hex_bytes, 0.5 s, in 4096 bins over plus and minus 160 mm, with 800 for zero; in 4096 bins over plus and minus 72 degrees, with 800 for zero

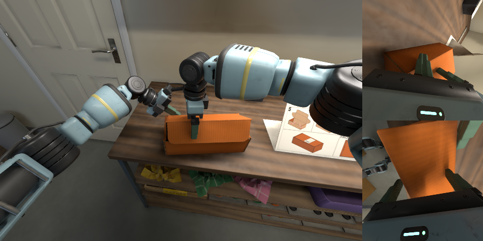R 42 374 373, 1 100 -2, -4 2 100, 110. L -16 415 470, 76 65 2, 65 -76 3, 0. Base. Camera 1319, 0 69 72, 100 0 0

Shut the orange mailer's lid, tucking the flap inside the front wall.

8037CE90785A80C800000800800800800800800FFF800800800
